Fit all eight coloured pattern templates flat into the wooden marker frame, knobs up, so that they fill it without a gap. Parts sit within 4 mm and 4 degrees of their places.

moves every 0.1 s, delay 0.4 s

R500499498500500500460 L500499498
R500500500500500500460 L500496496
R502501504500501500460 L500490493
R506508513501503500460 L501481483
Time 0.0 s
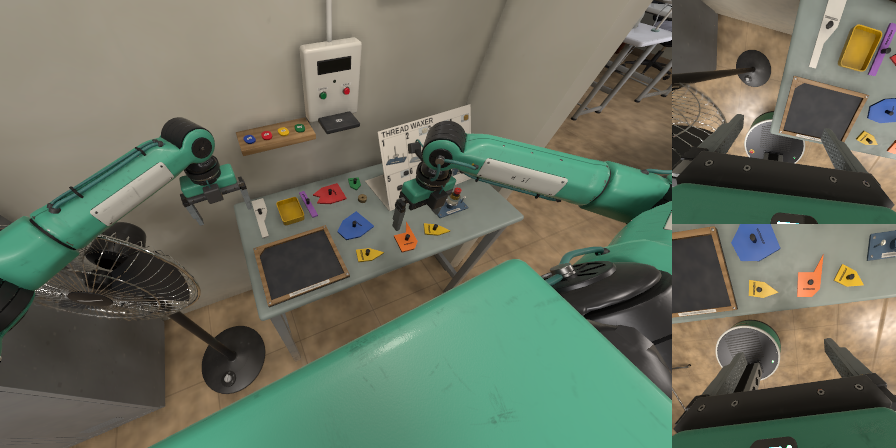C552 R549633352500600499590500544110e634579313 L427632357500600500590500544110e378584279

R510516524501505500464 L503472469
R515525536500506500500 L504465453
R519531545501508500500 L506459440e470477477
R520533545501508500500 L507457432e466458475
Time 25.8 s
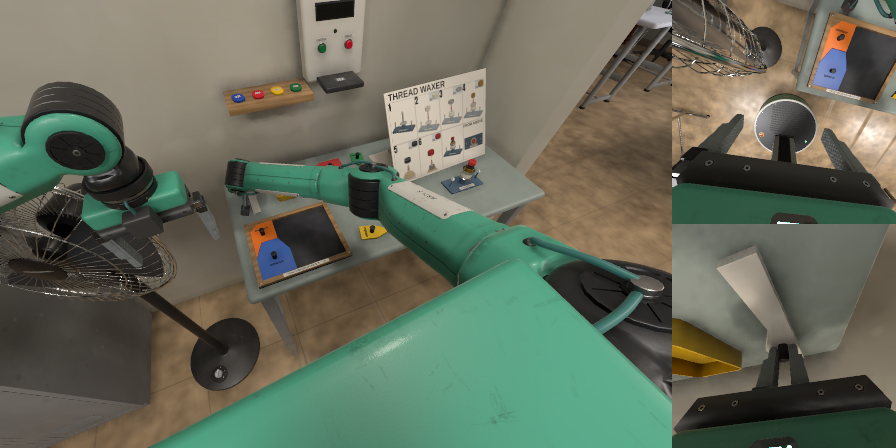C552 R426663414483577562404500473015e519597344 L433594307500600500590500544110e357557260

R502479498500498501500
R505478496500492501500
R510480491500485500500
R517485485500474500500
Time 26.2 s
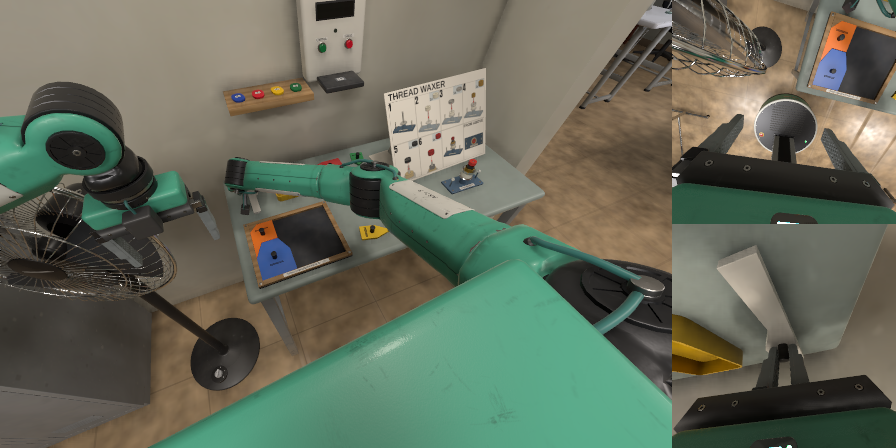C553 R426661413483577562404500473015e519597344 L433594307500600500590500544110e357557259

R523490479500464500500
R527495476500458500500
R528498473499456499500
R527499473500457499500e546480507
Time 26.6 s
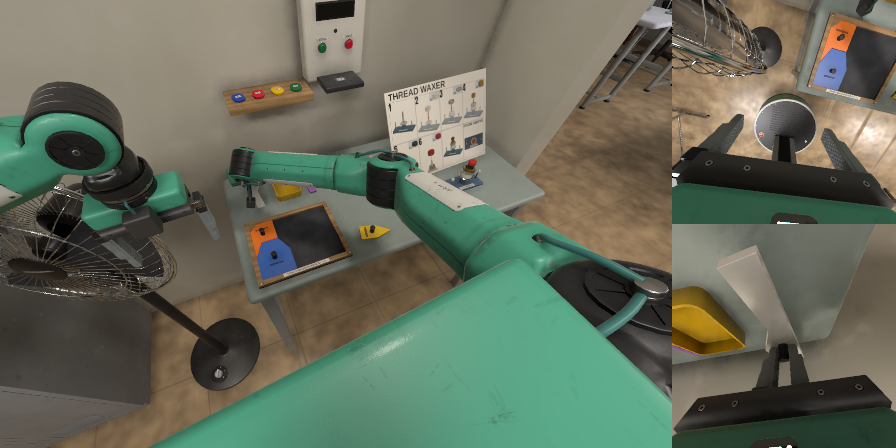C553 R429653411473577558409500459015e528594348 L433594307500600500590500544110e357557259

R525498475500461500500e536482504
R525498476500463500500
R527499475500462500500
R529500474500460500500
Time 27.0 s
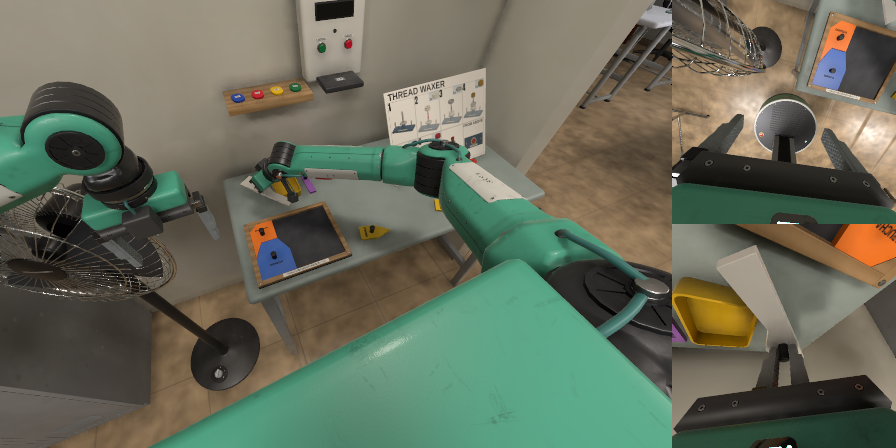C553 R439652401446577533447500415015e553591353 L433594307500600500590500544110e357557259

R532500472500458500500
R535500469500454499500
R540500467500449499500
R543499466500447499500
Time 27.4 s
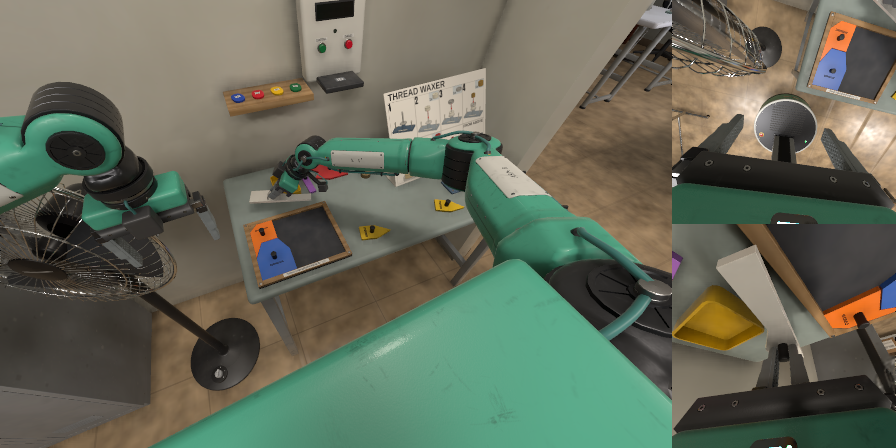C553 R450652391437578501499501400015e567587353 L433594307500600500590500544110e357557259

R545499467500447499500
R545499469500447499500
R546500471500447499500e486489506
R543500474501451499500e489487506
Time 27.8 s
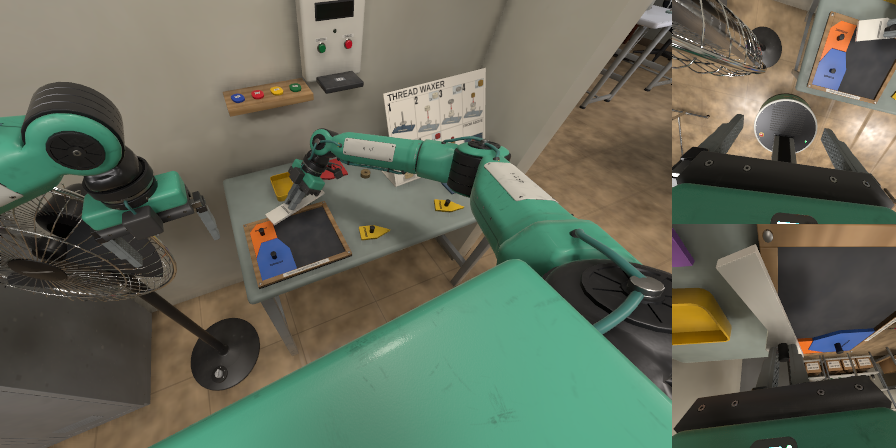C553 R465652378450578462562501422015e571590351 L433594307500600500590500544110e357557259

R537500478501457499500e492491504
R528502484500468499500e494496502
R518504490500479499500
R509505495500490500500
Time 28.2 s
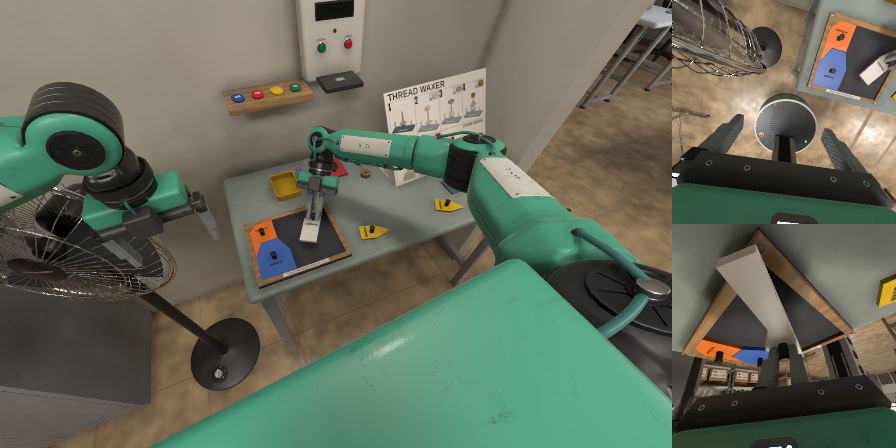C553 R484652366489578439599501484015e569587353 L433594307500600500590500544110e357557259

R503505497500496500500
R501503499
R500502499
hold
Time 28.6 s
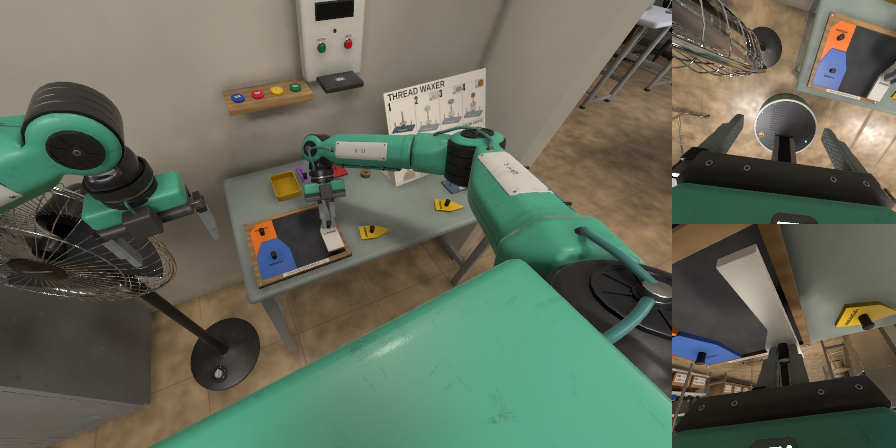C553 R494653361514579440597501525015e568585354 L433594307500600500590500544110e357557259

hold
hold
hold
hold
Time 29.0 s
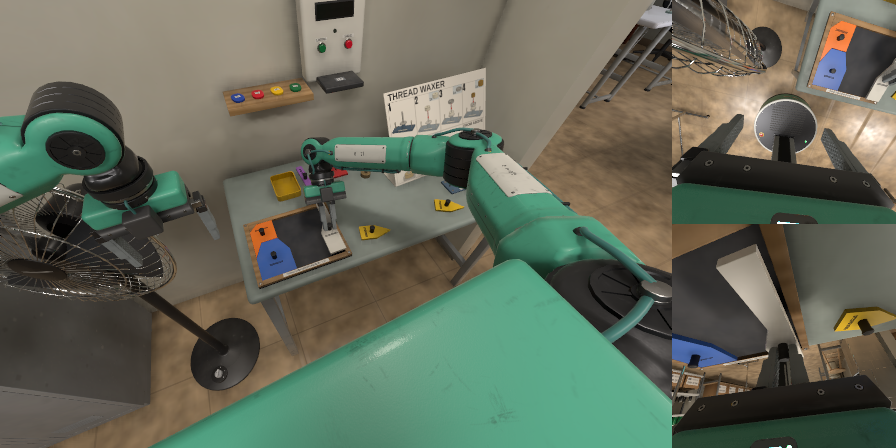C553 R495655361515579440597501526015e567585354 L433594307500600500590500544110e357557259

hold
R500498499
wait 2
R500499499
R500500499
R499503500500500499500
R498504500
R498504500500501499500
R499504500
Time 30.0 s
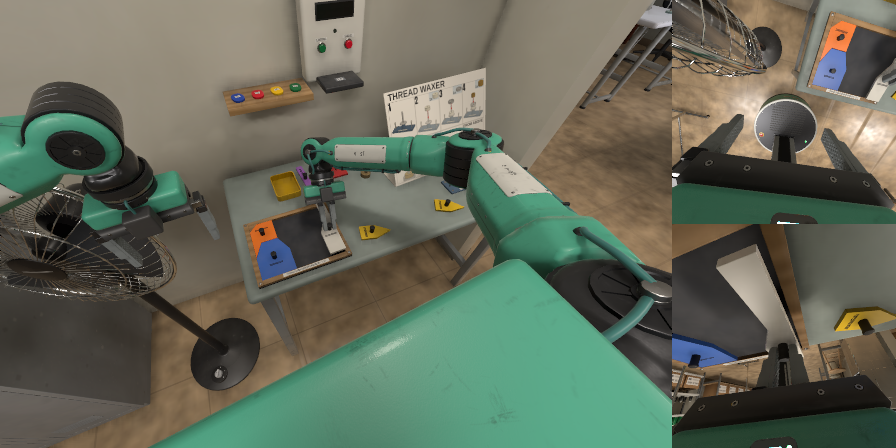C553 R495655361515579440597501526015e567585354 L433594307500600500590500544110e357557259

R500504500
R500504500
R500503499
R501502498
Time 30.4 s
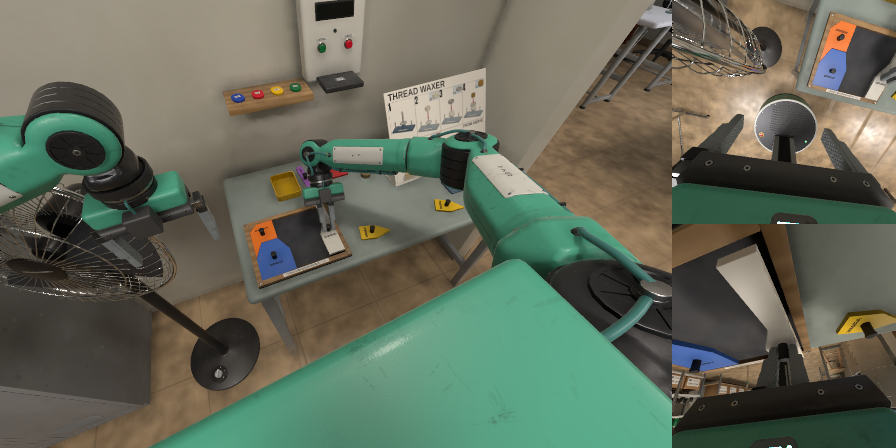C553 R494657361516578440597500525015e566586353 L433594307500600500590500544110e357557259

R503501498
R504500498
R503500498
R501501498
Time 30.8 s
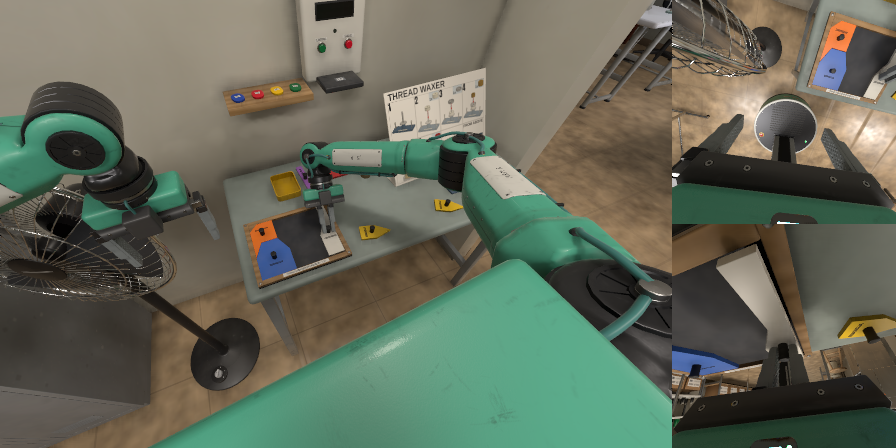C553 R494659361516578440597500525015e565587353 L433594307500600500590500544110e357557259

R501502499499500499500
R501503499498500499500
R501503499498500499500
R501503499498500499500
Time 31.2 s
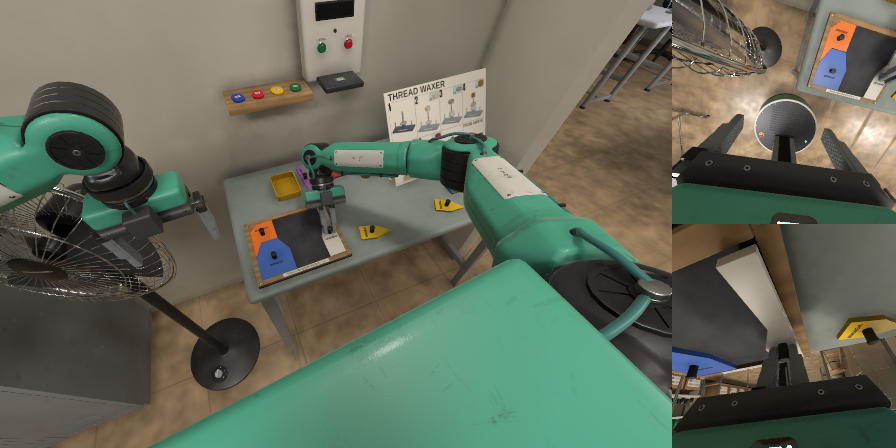C553 R495659361515579440597500525015e566587353 L433594307500600500590500544110e357557259

hold
hold
R501500498500500500519
hold
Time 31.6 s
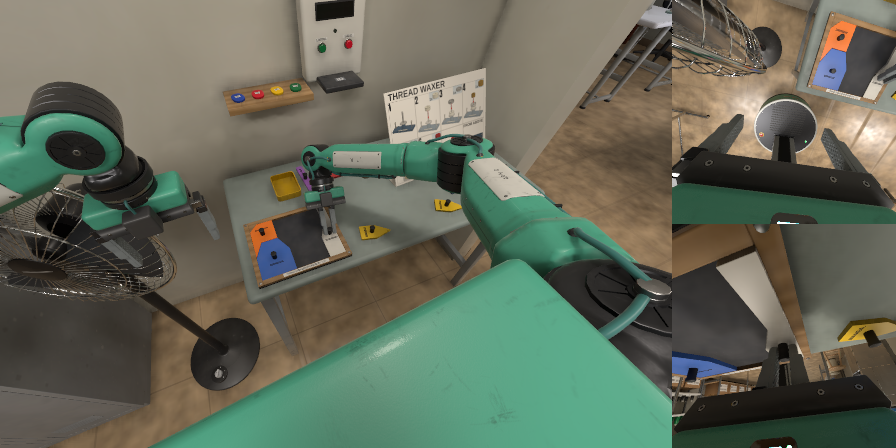C553 R495661361516577438597500525015e565588353 L433594307500600500590500544110e357557259

R501500499
hold
hold
R501497499
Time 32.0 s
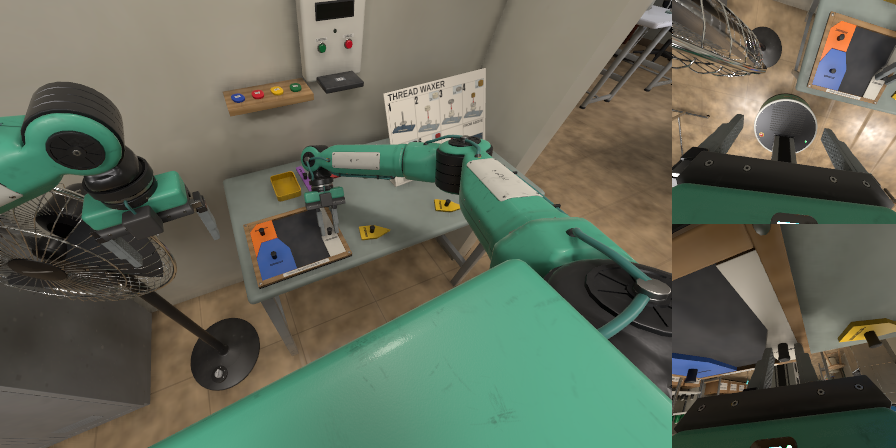C552 R495661361517576437597499525033e564589353 L433594307500600500590500544110e357557259

R501493499
R501486501501500500500
R501481503502500500500
R500480512505500502500
R499482523510500503500
R499487539517499504500
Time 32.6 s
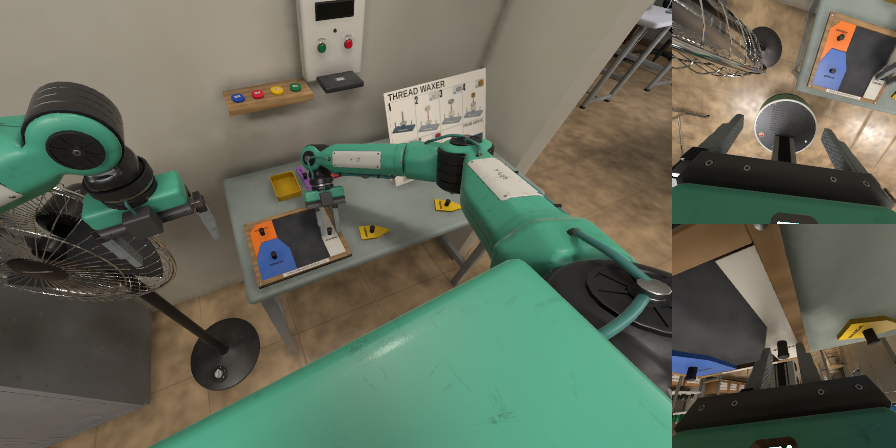C553 R495659361517576437597499525034e564588353 L433594307500600500590500544110e357557259

R499493552522499506500
R499497561525500507500
R499500566528500507500
R499501567529499507500
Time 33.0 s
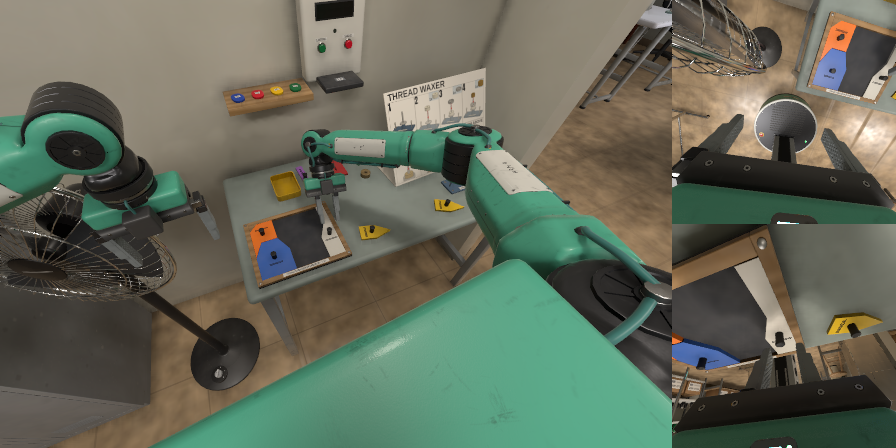C553 R495652371514585449597499526034e566582355 L433594307500600500590500544110e357557259

R499500567529499508500
R499499568529500508500
R499500567529500508500e498498501
R499502563527499507500
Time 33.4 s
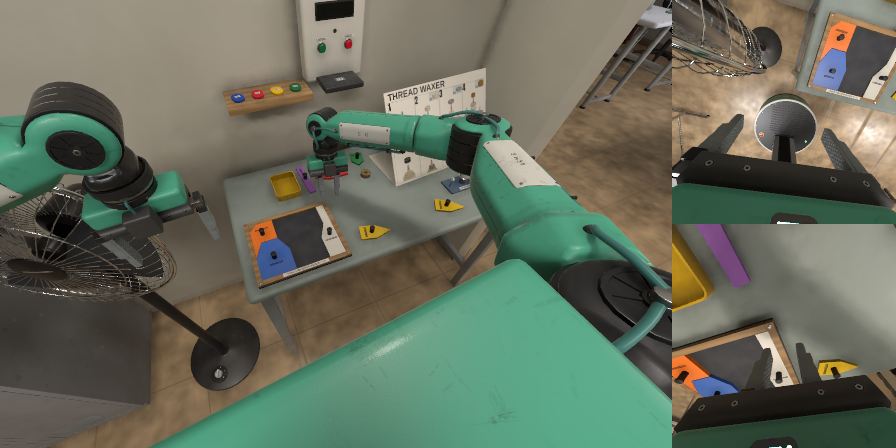C553 R494652394506598479597499526034e567578355 L433594307500600500590500544110e357557259

R499504556525499507500
R499506542519500505500
R500506527513500504500
R499505513507500502500
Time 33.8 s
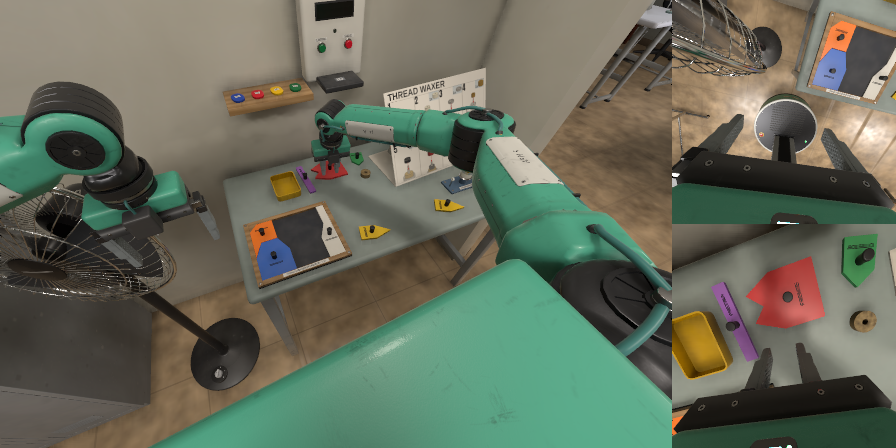C553 R494652423495598519596500526034e568576356 L433594307500600500590500544110e357557259

R500504504503500501500
R499502500
hold
hold
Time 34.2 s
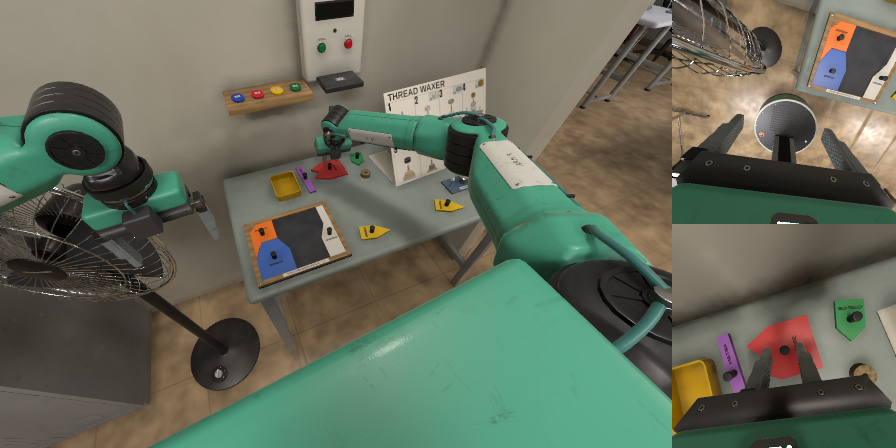C553 R493655439489590541596500527034e566579355 L433594307500600500590500544110e357557259

hold
R500504500501500500500
R499508501
R499512501
R498513500
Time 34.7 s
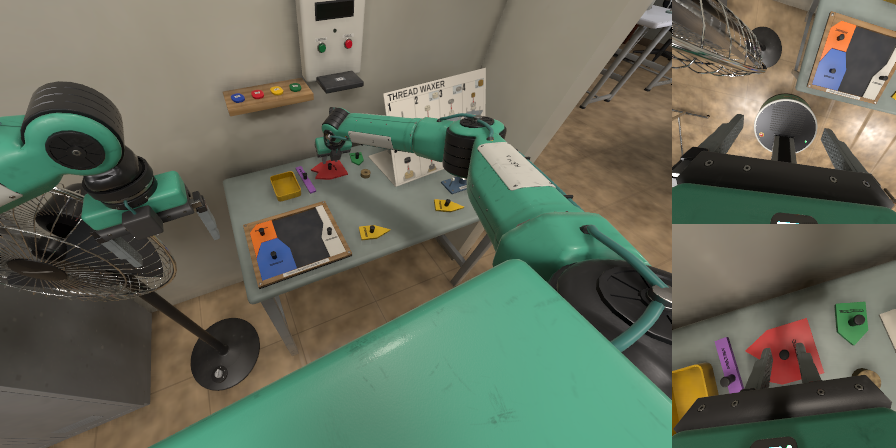C553 R493656439488590542596500527034e566579355 L433594307500600500590500544110e357557259

R499511499
R500506499500500500466
R501502499
hold
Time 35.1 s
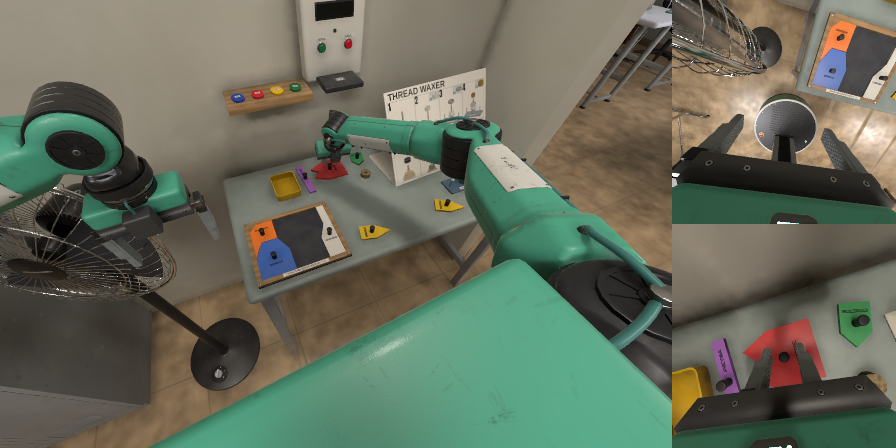C553 R493659440488590542596500527034e564581355 L433594307500600500590500544110e357557259

hold
hold
R500494498
R500487498
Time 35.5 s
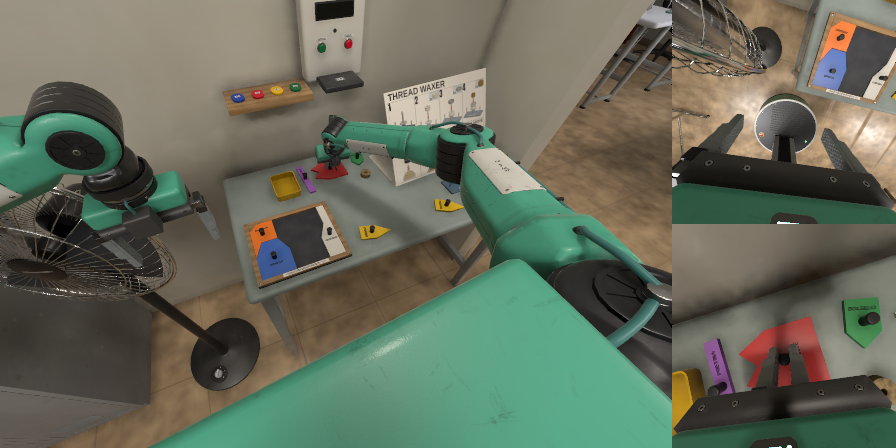C553 R493663440488590542596500527015e563583355 L433594307500600500590500544110e357557259

R500477499
R500471497500501500500
R499469490501505500500
R497471480501510500500
R495478465501517501500
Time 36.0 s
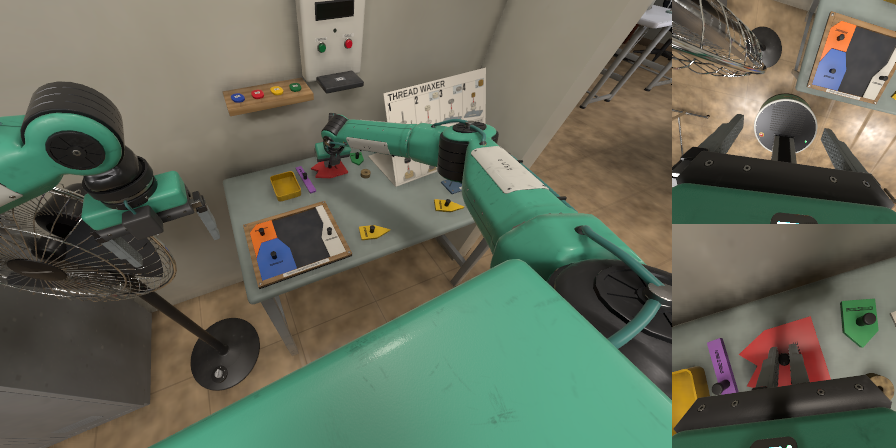C553 R493660440488590542596500527015e564582355 L433594307500600500590500544110e357557259

R493487452500524501500
R492495441501530500500
R490499434501534500500
R490501432501535500500
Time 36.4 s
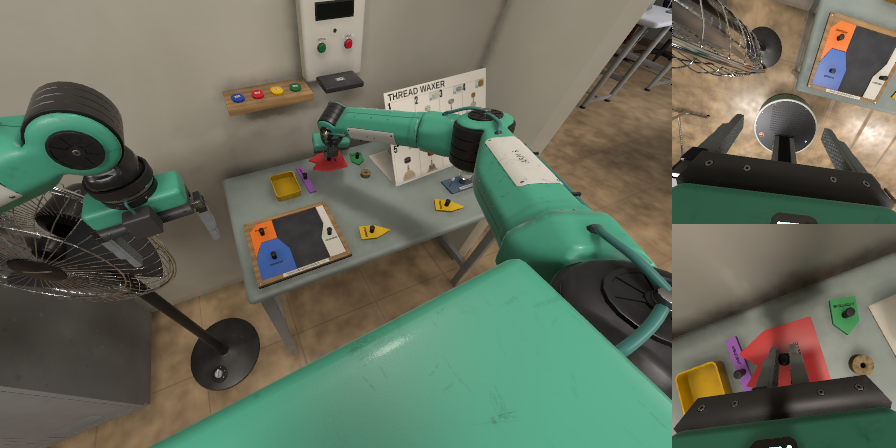C553 R492649435492589544599500517015e568576355 L433594307500600500590500544110e357557259

R490500431501535500500
R491500430501535499500
R491500428500535499500
R490501428500535499500e468516498
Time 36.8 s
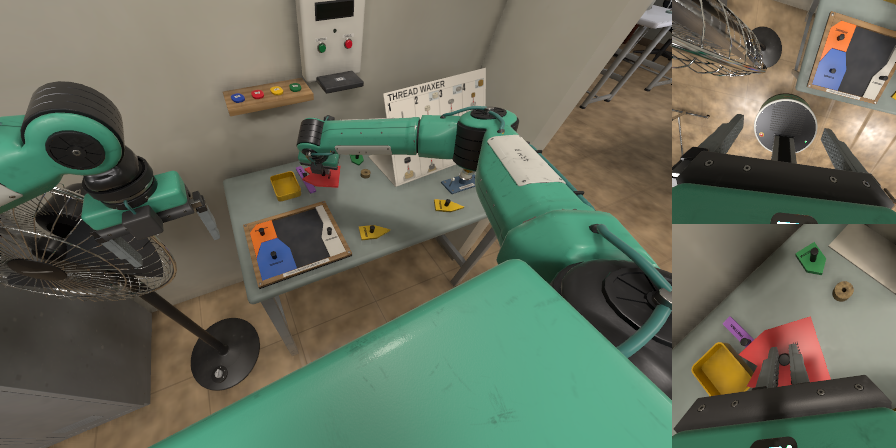C553 R489646410512588545596501474015e569575356 L433594307500600500590500544110e357557259

R489501429500535499500e465503500
R490502433500533499500e464491502
R491504441500529499500e467486502
R493509455500522499500e474490501
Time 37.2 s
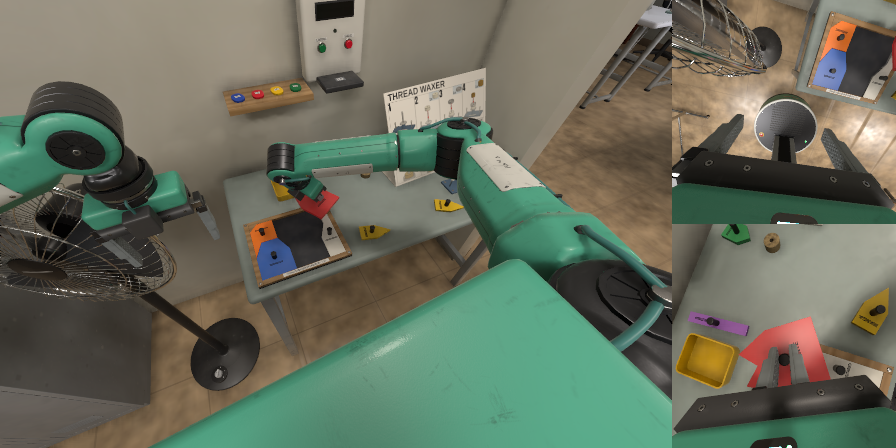C553 R485646382532588536572502431015e561580356 L433594307500600500590500544110e357557259

R495513470499514499500e481494500
R498515484499508500500e486494500
R499515494e489493500
R500512498e491493500
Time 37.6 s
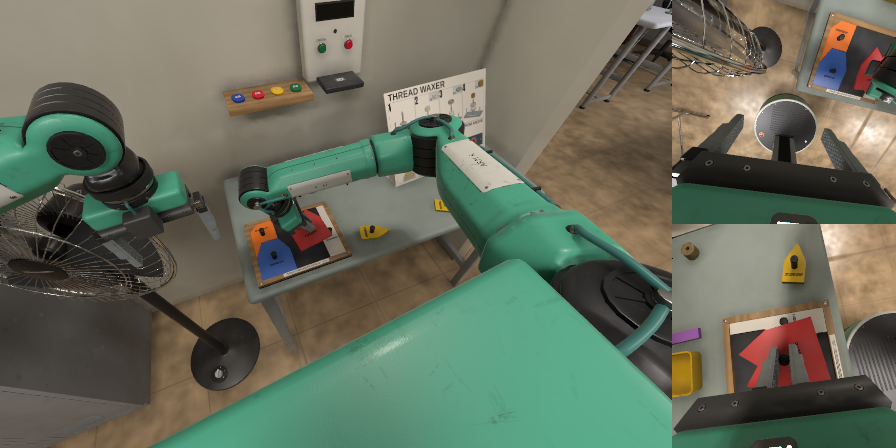C552 R481649355547586519533502406015e545578356 L433594307500600500590500544110e357557259

R500509499500500500500e493495500
hold
hold
hold
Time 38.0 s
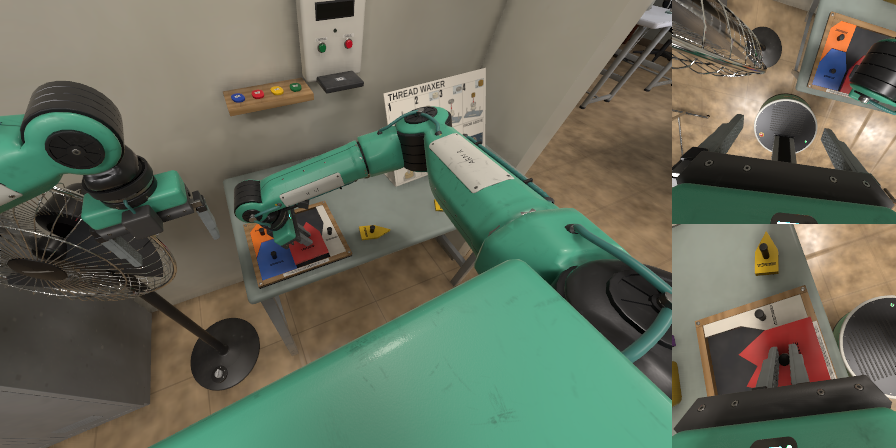C552 R480654351548586515526502404015e542576356 L433594307500600500590500544110e357557259

R501499499
hold
hold
hold
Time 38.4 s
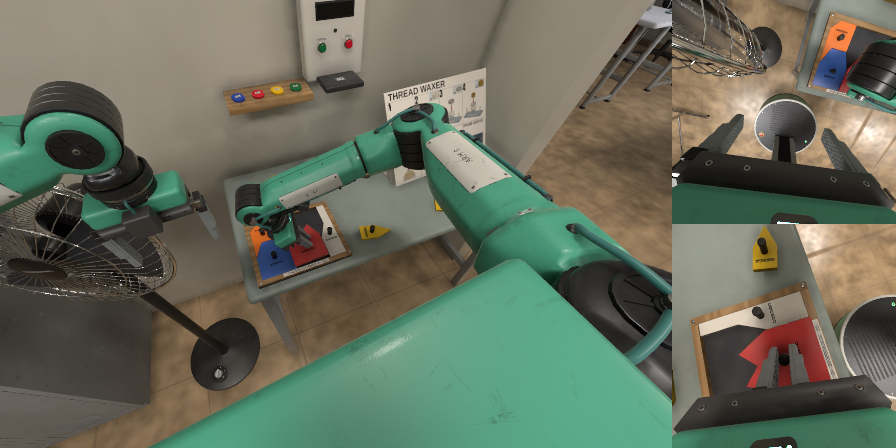C552 R480656351548586515526501404015e540574356 L433594307500600500590500544110e357557259

hold
R501499500
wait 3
R501500499
R502500500
R503501500
R503501501500500499500
R502501500
R501502500
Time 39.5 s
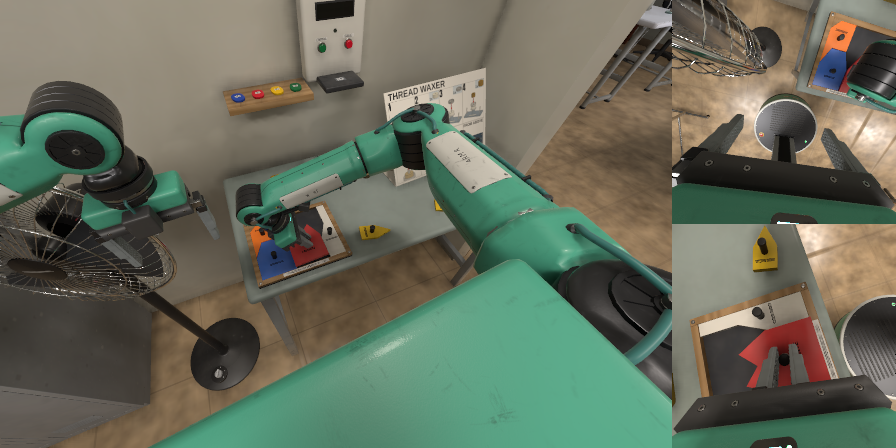C552 R481656351548586515526502404015e540574356 L433594307500600500590500544110e357557259

R501503499
R501504499
R500503498
R499501496
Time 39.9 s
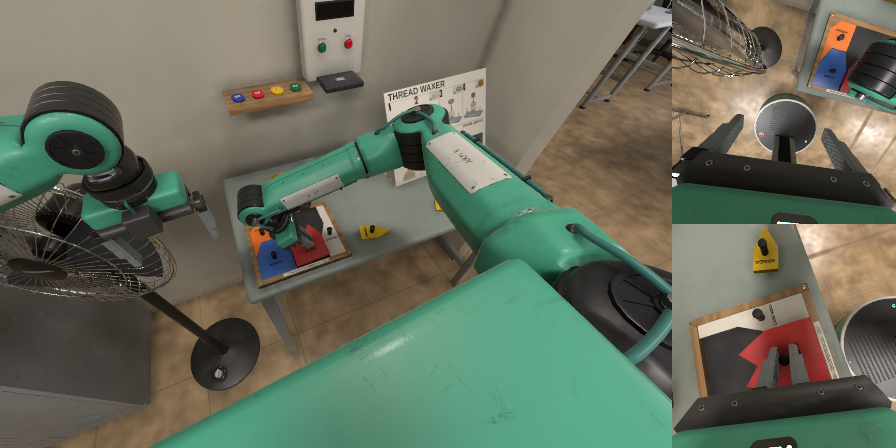C552 R481657352549586514526501404015e540575356 L433594307500600500590500544110e357557259

R499500495
hold
R501501497499500501500
R501502497499500502500
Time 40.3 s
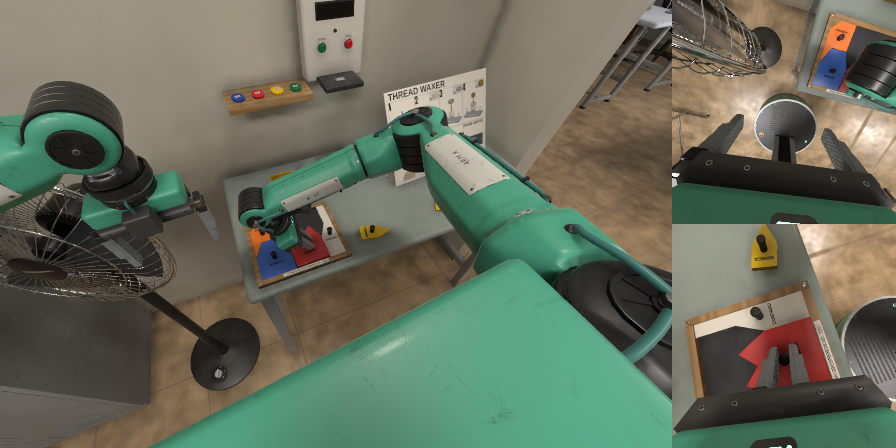C552 R481659351549586515526501404015e540576356 L433594307500600500590500544110e357557259

R501504497498500503500
R501505498498500505500
R501504498498500505500
hold
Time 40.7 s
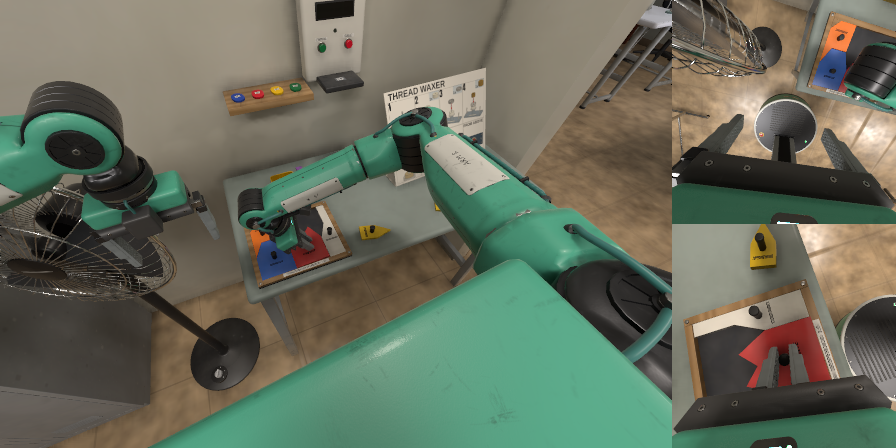C553 R481659351548586515526501404015e540576356 L433594307500600500590500544110e357557259

hold
R500499499500500500500
hold
hold
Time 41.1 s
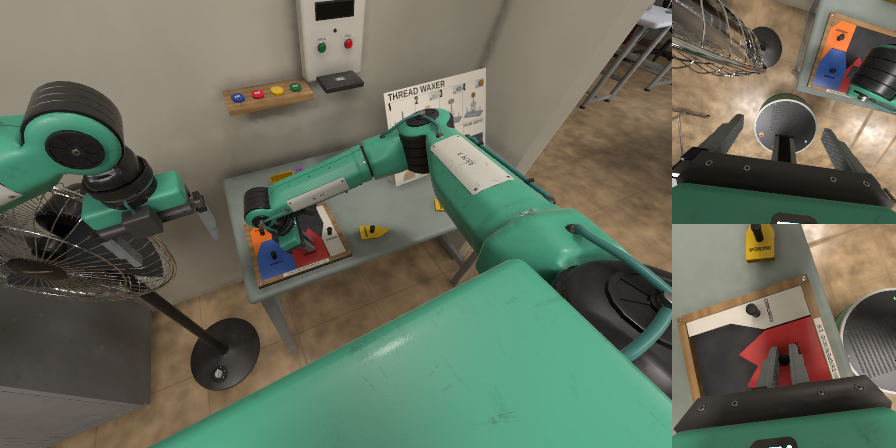C553 R481661351543589513526501403015e543577356 L433594307500600500590500544110e357557259

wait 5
R500499499500500500519
hold
hold
R501499500
hold
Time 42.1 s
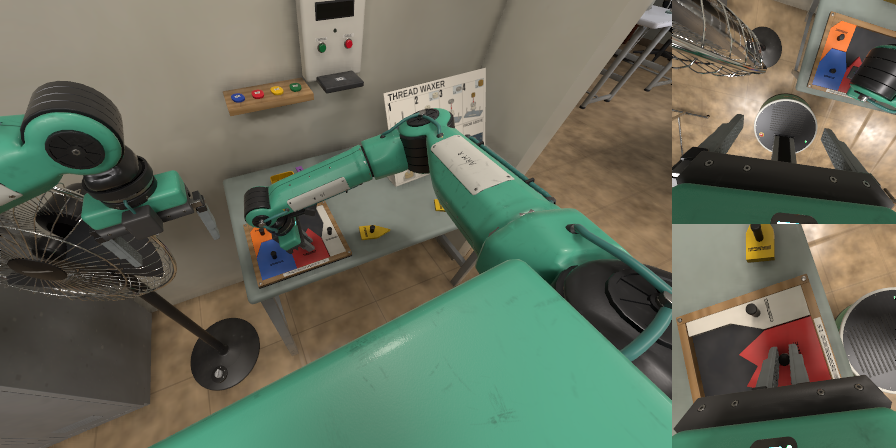C552 R481661351543589513526501403030e543577356 L433594307500600500590500544110e357557259

R501498499
R501495497
R502489498499499501500
R503484499499498501500
R508482502499494502500
R514483505499487504500
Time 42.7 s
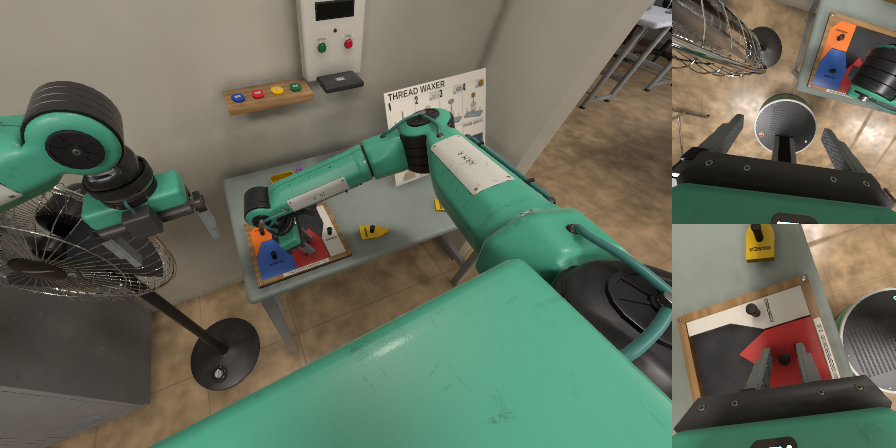C552 R481660351543589513526501403034e543577356 L433594307500600500590500544110e357557259

R525485510497478507500
R535491513495469509500
R542495516493462510500
R545499517491459509500
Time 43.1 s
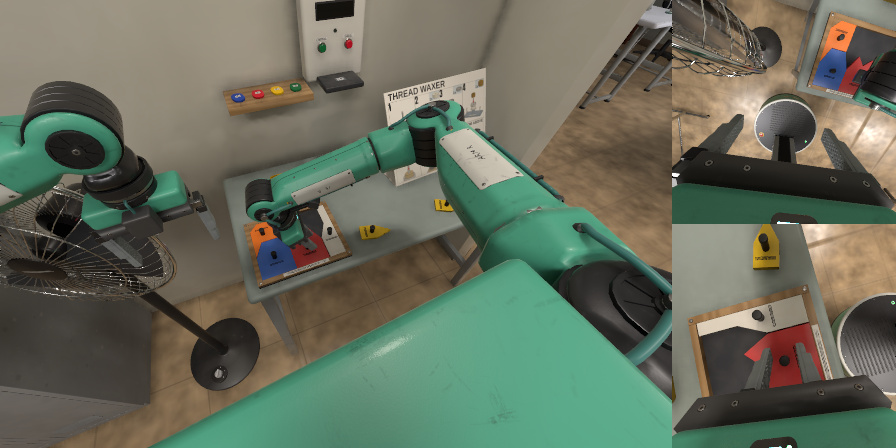C552 R483654351540590514533500405034e547573357 L433594307500600500590500544110e357557259

R547500516489458508500
R547502514488457506500
R545503513488459505500e556490476
R542506512488463503500e542493479
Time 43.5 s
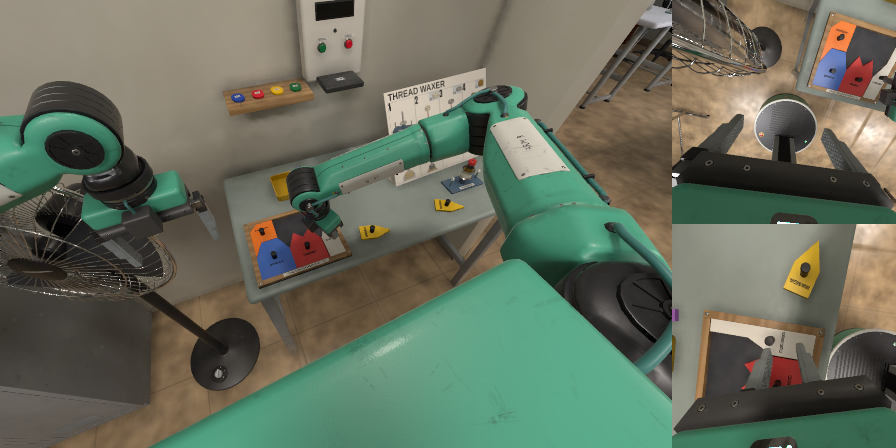C552 R498651357519596520572500430034e570567357 L433594307500600500590500544110e357557259

R534507509490470501500e527497485
R523508505494479500500e513500492
R512506503497488499500
R505505501498495499500
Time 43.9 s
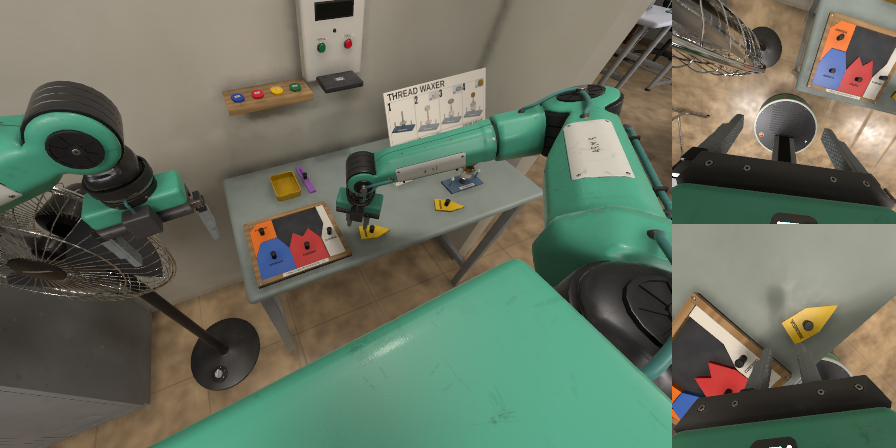C552 R516652364501600509598500482034e599562348 L433594307500600500590500544110e356557259

hold
R500500498500499500500
R500499498
hold
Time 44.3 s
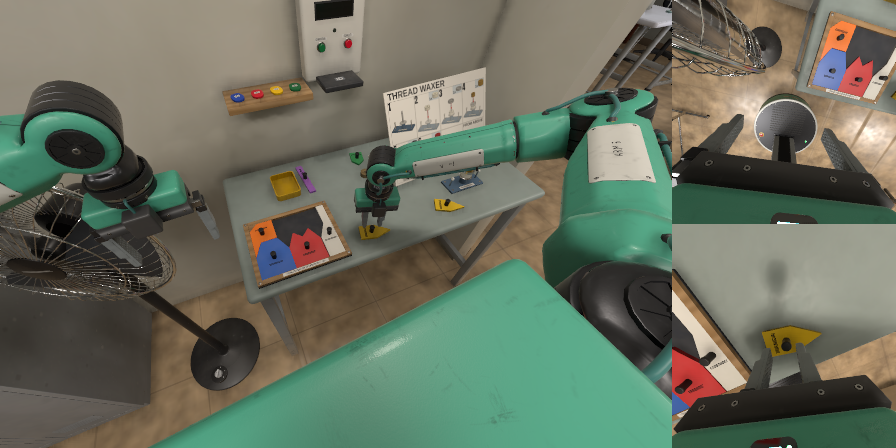C552 R525656366500600500600500509034e607561343 L433594308500600500590500544110e356557259

hold
hold
hold
R499499499
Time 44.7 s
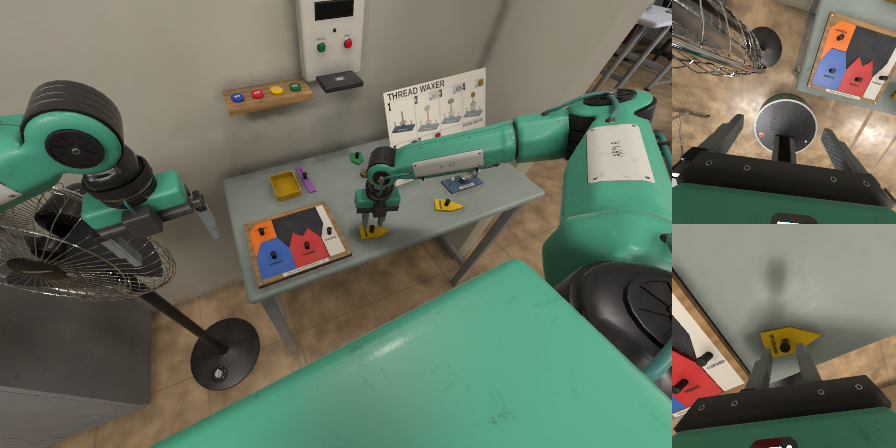C552 R526656366500600500599500510034e607561343 L433594307500600500590500544110e356557259

R498498499
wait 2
R500500499
R501504499
R503508500501501500500
R503512500
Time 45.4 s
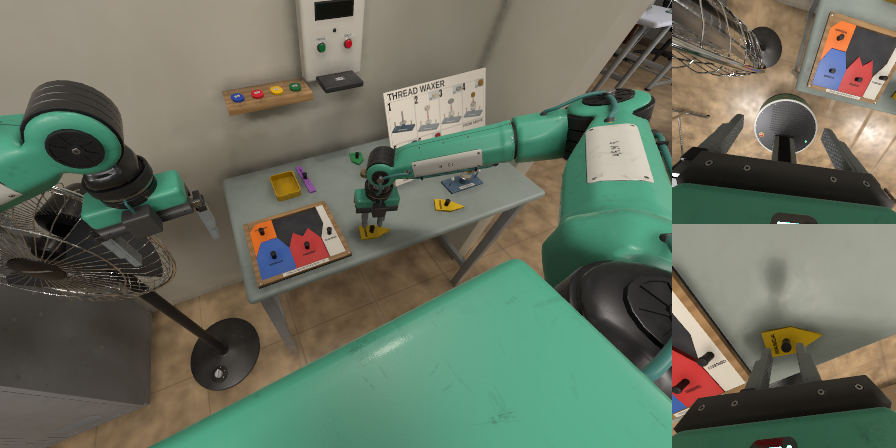C552 R525656366500600500599500510034e607561343 L433594307500600500590500544110e356557259

R502513500
R500511500
R500507500500500500466
hold
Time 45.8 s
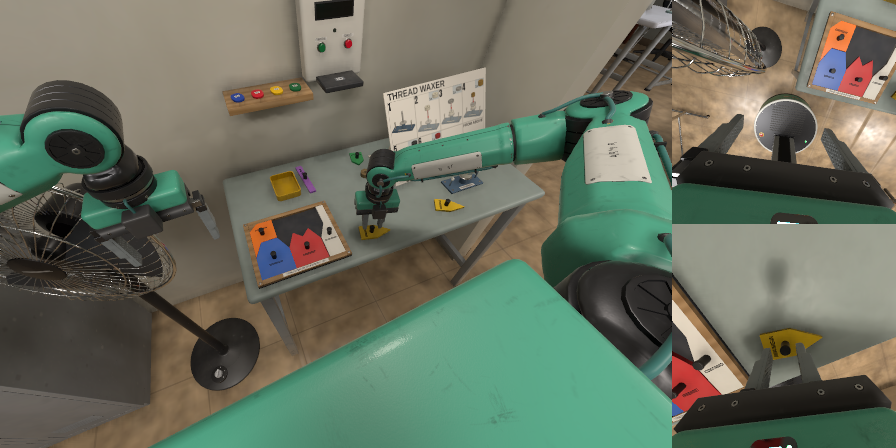C552 R526659366500600500600500509034e607562343 L433594307500600500590500544110e356557259

hold
hold
R500498499
R500493499
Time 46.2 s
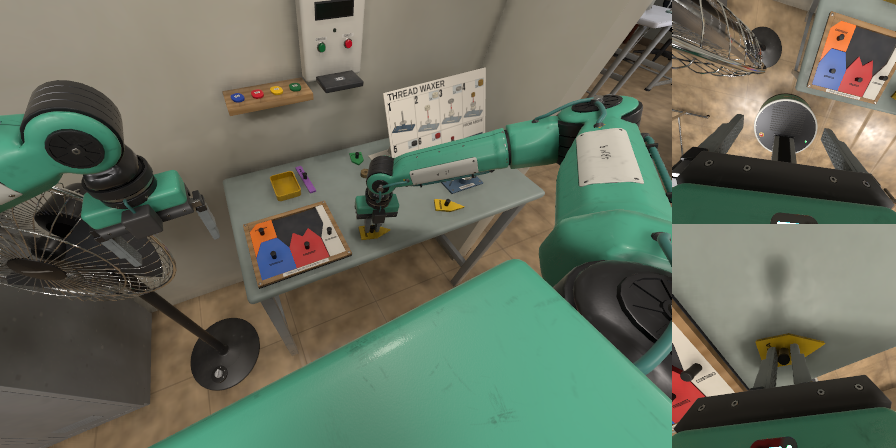C552 R526663367500600500600500509015e606564343 L433594307500600500590500544110e356557259

R499487499
R499478498
R498472498500501500500
R492469499500505500500
R483471499500509500500e490488507
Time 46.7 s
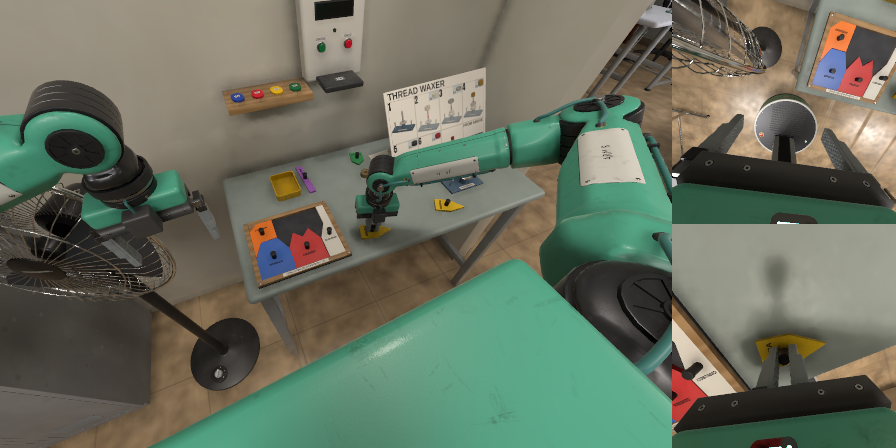C553 R526662366500600500600500509014e606564343 L433594307500600500590500544110e356557259

R469478499500517500500
R456486499500524500500
R446494499499530500500
R442497499500533500500
